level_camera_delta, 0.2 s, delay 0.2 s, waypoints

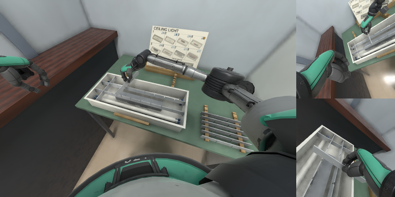R -128 437 479, -6 100 2, -88 -7 47, 0, tips 15 42 124, 23 54 125, 6 54 125, -10 43 56, -22 42 50. L -383 254 249, 0 100 0, -15 0 -99, 18, tips 15 -30 124, 24 -63 125, 6 -64 125, -10 -40 66, -21 -40 59. Base. Head -12 51. Camera 594, 0 79 61, 100 -1 0

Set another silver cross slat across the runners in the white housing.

R413515492501482500500t506540475i495480490m498479487r500500500l500500500 L500500500500499500499t500501500i500500500r500500499l500500500 B500500500 E497500
